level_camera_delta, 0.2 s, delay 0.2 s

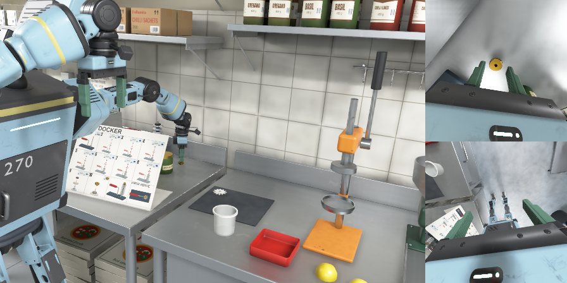R -249 194 871, 0 100 0, -43 0 -90, 110. L -131 648 1792, 0 100 1, 15 1 -99, 46. Base. Camera 684, 1 29 96, 100 -5 0

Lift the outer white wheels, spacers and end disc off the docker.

R500500500 L490414507499509500528
